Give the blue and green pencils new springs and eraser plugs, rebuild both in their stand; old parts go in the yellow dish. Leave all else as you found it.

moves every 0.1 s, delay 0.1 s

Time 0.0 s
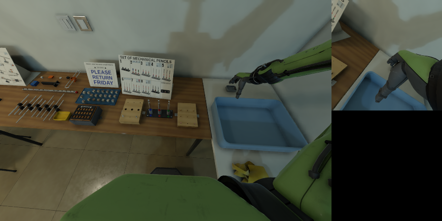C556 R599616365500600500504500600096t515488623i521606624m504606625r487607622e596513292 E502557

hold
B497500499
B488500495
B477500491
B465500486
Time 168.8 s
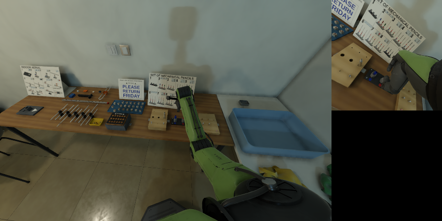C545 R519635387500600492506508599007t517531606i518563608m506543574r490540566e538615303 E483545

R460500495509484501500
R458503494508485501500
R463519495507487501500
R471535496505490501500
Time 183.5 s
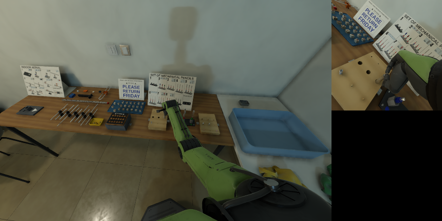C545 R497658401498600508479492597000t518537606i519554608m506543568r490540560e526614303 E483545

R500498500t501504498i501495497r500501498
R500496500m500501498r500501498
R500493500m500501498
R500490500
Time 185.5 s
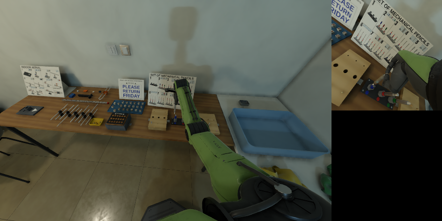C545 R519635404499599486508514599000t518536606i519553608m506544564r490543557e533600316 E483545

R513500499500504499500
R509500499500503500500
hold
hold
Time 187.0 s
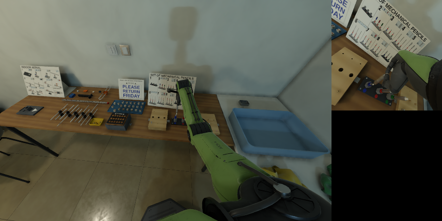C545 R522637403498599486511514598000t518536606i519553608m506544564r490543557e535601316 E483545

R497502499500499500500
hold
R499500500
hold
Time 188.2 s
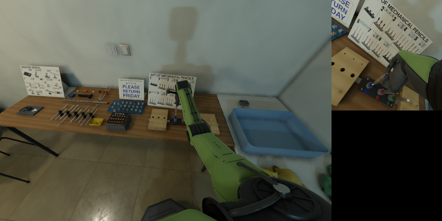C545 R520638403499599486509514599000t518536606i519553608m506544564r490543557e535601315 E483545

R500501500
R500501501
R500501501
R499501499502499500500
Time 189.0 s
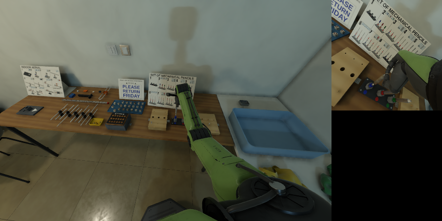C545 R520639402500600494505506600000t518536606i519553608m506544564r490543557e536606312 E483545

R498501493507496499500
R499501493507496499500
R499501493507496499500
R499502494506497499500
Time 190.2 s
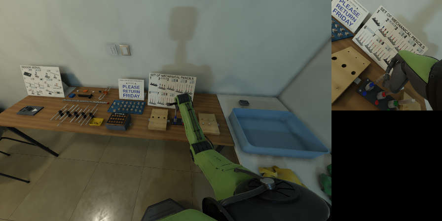C545 R520644398502600509497491600000t518536606i519553608m506544564r490543557e539616301 E483545

R499506500
R500505500
R500505500
R500505500t500503499i500496498
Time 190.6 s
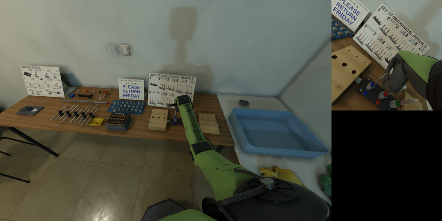C545 R520646399502600509497491600000t518536606i519553608m506544564r490543557e539617301 E483545

Rt500501499i500499499
Rt500499500i500501500
R499500500t500498500i500502500
Rt500497501i500503500
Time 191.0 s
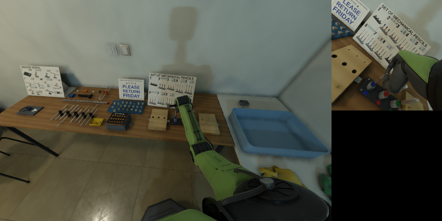C545 R520647398502600509497491600000t518535606i519554608m506544564r490543557e539617301 E483545

R500500500t500496500i500504500
Rt500494500i499509500m500499504r500499504
Rt500497500i499507500m500500506r500498506
Rt500499500m500500506r500498507
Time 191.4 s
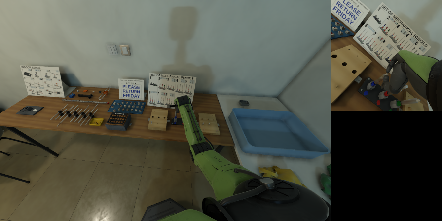C545 R520647399502600509497491600007t518530606i519561608m506544566r490542558e539617301 E483545

Rm500500506r500499505
Rr500499504
Rm500500503
hold
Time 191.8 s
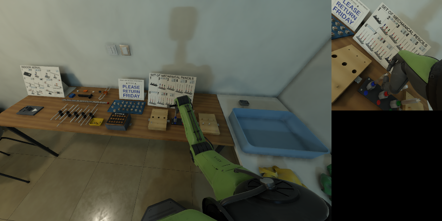C545 R520647399502600509497491600008t518530607i518564608m506544573r490540565e539617301 E483545

hold
R499498500t500501500i500499500m500500501
R499495500
R499491500
R501488500
R505484499500502500500
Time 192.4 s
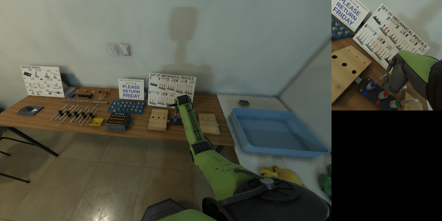C545 R519645398502600509497491600007t518531606i518563608m507544574r490540566e539617301 E483545

R511483498500504500500
R527488497500509501500
R543495496499515501500
R550499495499517502500
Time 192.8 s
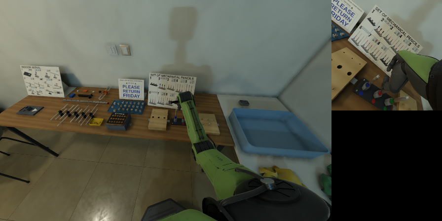C545 R525639398502600509504491600007t518531606i518563608m507544574r490540566e542616302 E483545

R549499495500517501500
R543500495500515500500
R535500496500512500500
R525500497500508500500
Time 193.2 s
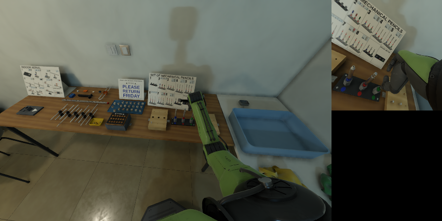C545 R545639396502600508528492596007t518531606i518563608m507544574r490540566e554616300 E483545

R516500498500505500500
R508499499
hold
hold
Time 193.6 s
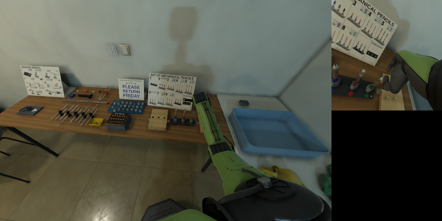C545 R552639395503600508536492593007t518531606i518563608m507544574r490540566e558615299 E483545

R500500500
R500500500500500500500
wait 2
R500506500
R500512500500499500500
R500516500
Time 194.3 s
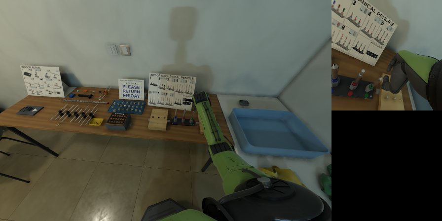C545 R553640395503600508536492593007t518531606i518563608m507544574r490540566e559615299 E483545

R500517500500498500500
R499514500
R499510500
hold
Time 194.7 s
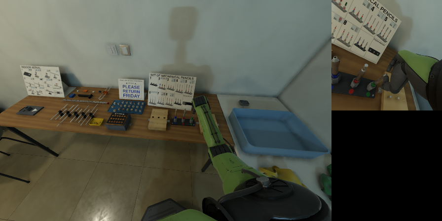C545 R552646395503600508534492594007t518531606i518563608m507544574r490540566e558617297 E483545

hold
hold
R500500500t500504500i501495500
hold
Ri500495500
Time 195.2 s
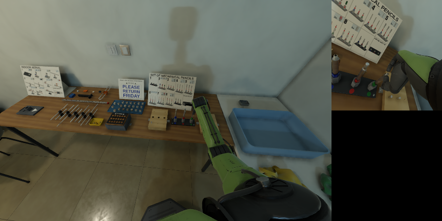C545 R552648395502600508534492594006t518532607i518562608m507544574r490540566e558617297 E483545

Rt500502500i500495500
Rt500502500i500495500
Ri501495500
Rt500498499i500499499
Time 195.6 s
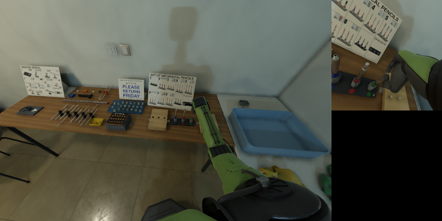C545 R552648395503600508534492594000t518536607i519555609m507544574r490540566e558617297 E483545

Rt500500498i500498498m500500499r500500499
Rt500502498i500497498m500500497r500500497
Rt500504499
Rm500500497r500500497
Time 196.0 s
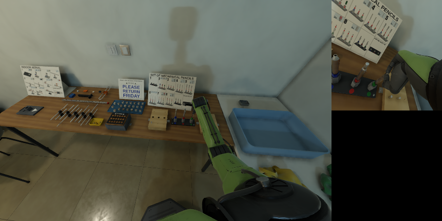C545 R552648395503600508534492594000t518535606i519554607m507544573r490540565e558617297 E483545

Ri501497499m500500497r500500497
Rt501504499m500500497
Rm500500497r500500497
Ri500496498m500500497r500501498
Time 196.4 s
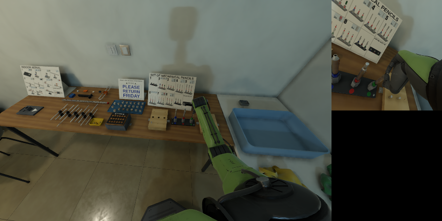C545 R553648395503600508534492594000t517536606i519553608m507544569r490540561e558617297 E483545

hold
hold
Rm500500498r500501499
hold
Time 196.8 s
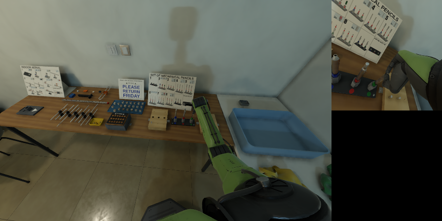C545 R552648395503600508534492594000t518536606i519553608m507544567r490541559e558617297 E483545

R500498500
R500496500
R500493500
R499492500
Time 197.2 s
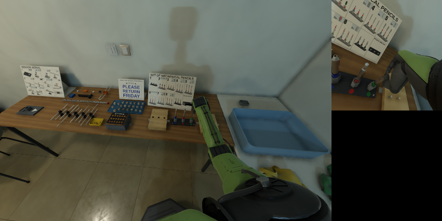C545 R553647395503600508534492594000t518536606i519553608m507544565r490542558e558617297 E483545

R500491500500501500500
R500491501
R501492501
R501493501
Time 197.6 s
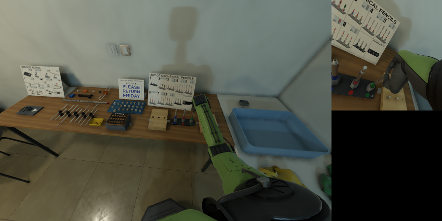C545 R552643395503600508535492593000t518536606i519553608m507544565r490542558e558616298 E483545

R500495500
R499496498500501500500
R499496497
R499496497
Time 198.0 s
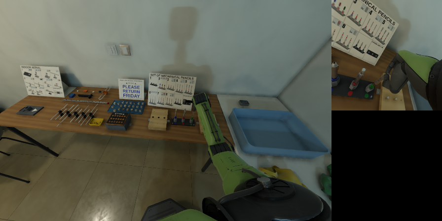C545 R552641395503600508535492593000t518536606i519553608m507544565r490542558e558615299 E483545

R499496499
R500497501
R501496503
R501496503
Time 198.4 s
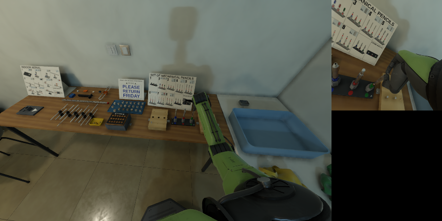C545 R552640395503600508536492593000t518536606i519553608m507544565r490542558e559615299 E483545

R500496501
R499496499
R499494498500501500500
R500492499
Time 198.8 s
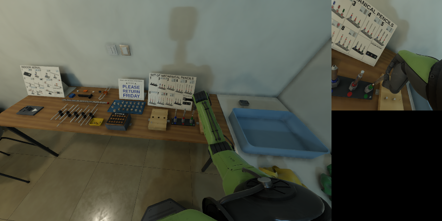C545 R553638395503600508536492593000t518536606i519553608m507544565r490542558e558615300 E483545

R500490500500501500500
R499489499
R493493492500499500500
R486497484500497500500
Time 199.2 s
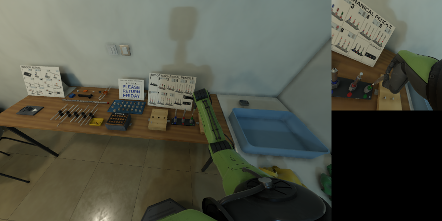C545 R552634395503600508537492593000t518536606i519553608m507544565r490542558e559614301 E483545

R472501481499492500500
R460500484500487500500
R451501493500484500500
R447500501500482500500
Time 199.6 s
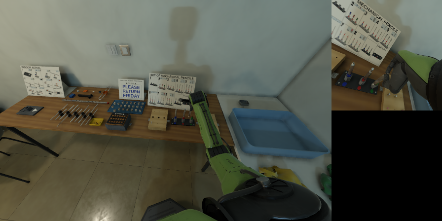C545 R542634388502600508527492596000t518536606i519553608m507544565r490542558e555618297 E483545

R446501506500482500500
R447502507500483500500
R452505509500485500500
R457509512500487500500
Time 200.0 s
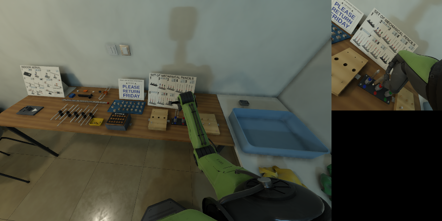C545 R520634390500600508501492600000t518536606i519553608m507544565r490542558e541619298 E483545

R464512514501490501500
R470514514501492501500
R476515513500494500500
R481515512500495500500
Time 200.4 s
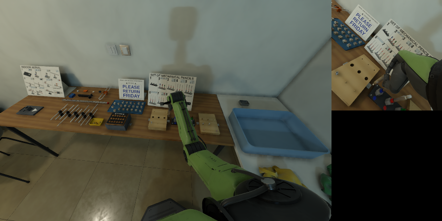C545 R505639395499600509485491599000t518536606i519553608m507544565r490542558e530616301 E483545

R485513510500497500500
R489511508501498500500
R493508505501498500500
R495506503
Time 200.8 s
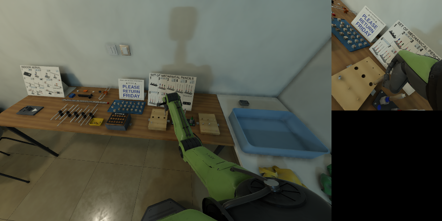C545 R498645400498600508480492598000t518536606i519553608m507544565r490542558e526613304 E483545

hold
hold
R500500500
hold
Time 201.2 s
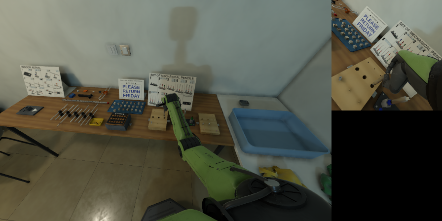C545 R497646401498600509479491597000t518536606i519553608m507544565r490542558e525612304 E483545

hold
hold
R500502500
R500504500500499499500
R500507500
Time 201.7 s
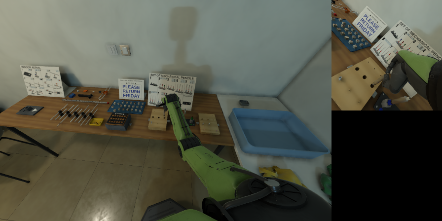C545 R497647401498600509479491597000t518536606i519553608m507544565r490542558e525613304 E483545

R500510500500498499500
R500511499
R500511500
R500509500501499500500
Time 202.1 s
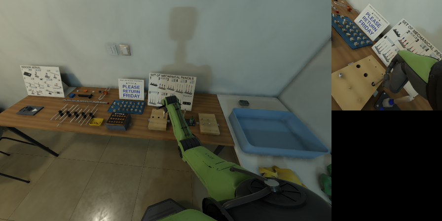C545 R497651401500600509477491597000t518536606i519553608m507544565r490542558e525613304 E483545

R500507500
R500505500500500500500
R500504500
R500504500
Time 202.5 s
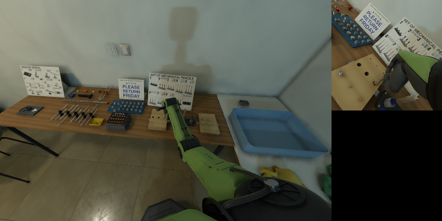C545 R497654401500600509476491597000t518536606i519553608m507544565r490542558e525613303 E483545

R500505500
R500506500
R500507500
R500507499
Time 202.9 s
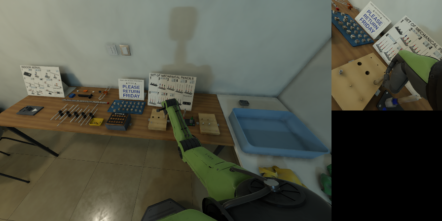C545 R497656401500600509476491597000t518536606i519553608m507544565r490542558e525613303 E483545

R499506499
hold
R500501500i500497499
Rt500501500i500499500
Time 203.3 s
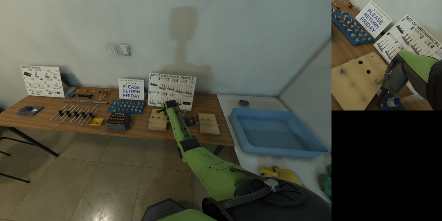C545 R497658401500600509476491597000t518536606i519553608m507544565r490542558e525614303 E483545

Rt500499500i500501500
Rt500498500i500502500
Rt500496500i500503499
Rt500495501i499504499
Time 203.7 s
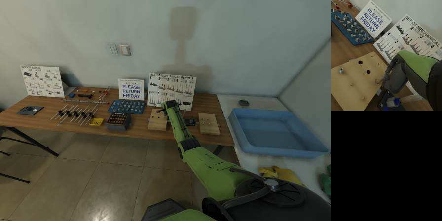C545 R497658401500600509476491597000t518535607i519555609m507544565r490542558e525614303 E483545

Rt500494500i499509499m500500504r500499503
Rt500498500m500500506r500499505
Rm500499507r500499506
Ri500501500m499500505r500499505
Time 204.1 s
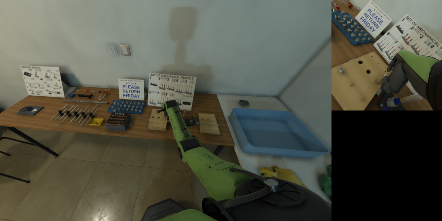C545 R497658401500600509476491597008t518530607i518563608m507544569r490541562e525614303 E483545

Rm499500503
Rm500500502
hold
Rm500500501
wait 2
R500497500
R500494500
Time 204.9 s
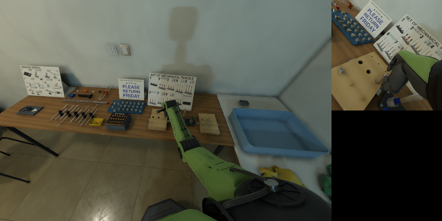C545 R497658401500600509476491597008t518530607i518564608m506543574r490540566e525614303 E483545

R500491500
R500488500
R500482500
R501475500
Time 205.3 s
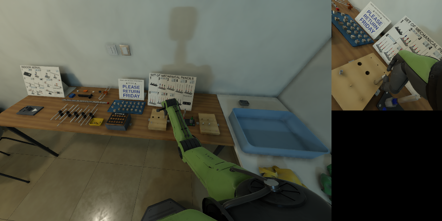C545 R497655401500600509476491597008t518530607i518564608m506543574r490540566e525613303 E483545

R508467499500502500500
R518464498500505500500
R534475497500510501500
R548490495499514501500
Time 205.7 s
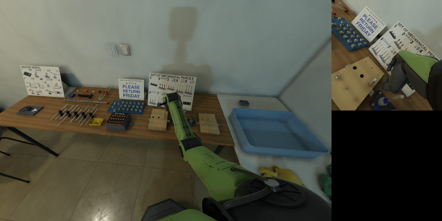C545 R501642400500600509479491597008t518530607i518564608m506543574r490540566e528613304 E483545

R555499494499516501500
R556500495500517501500
R556500495500517501500
R556500494500518500500
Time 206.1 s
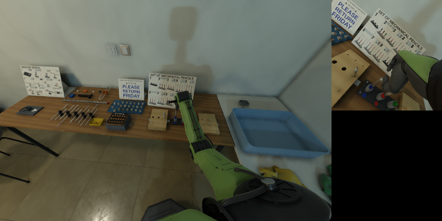C545 R522639398501600509502491600008t518530607i518564608m506543574r490540566e540616302 E483545

R556500494500518500500
R553504494500517500500
R542516496500512500500
R528529497499507500500
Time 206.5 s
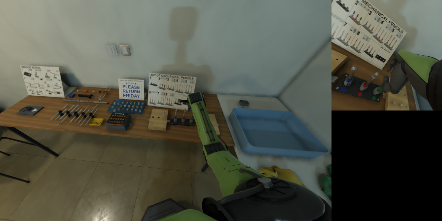C545 R545640396502600509527491596008t518530607i518564608m506543574r490540566e554616299 E483545

R514533498500502500500
R505530499500498499500
R501522500
R500514500
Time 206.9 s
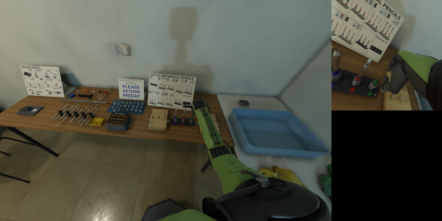C545 R552652395503600508532491594008t518530607i518564608m506543574r490540566e558618296 E483545

R500507500500499500500
hold
hold
hold
